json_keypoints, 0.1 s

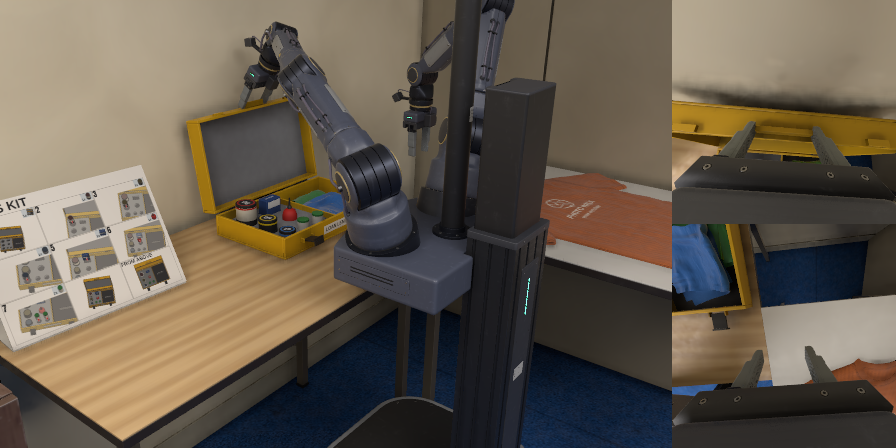R 327 -410 191, 0 0 -100, 0 -100 0, 58. L 702 -108 334, 53 0 -85, 1 -100 0, 80. Base. Camera -737 1296 778, 58 -72 -38, -78 -63 0
{"right": {"points": [326.6, -410.8, 311.3, 326.6, -371.1, 191.5, 326.6, -449.5, 191.2]}, "left": {"points": [638.5, -108.0, 436.2, 702.3, -157.4, 334.3, 701.6, -57.6, 334.4]}, "base": [0.0, 0.0, 0.000]}

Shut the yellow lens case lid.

{"right": {"points": [327.2, -411.0, 311.0, 327.1, -371.4, 191.1, 327.1, -449.8, 190.9]}, "left": {"points": [630.6, -109.6, 436.1, 694.5, -156.5, 334.5, 694.7, -62.7, 334.7]}}
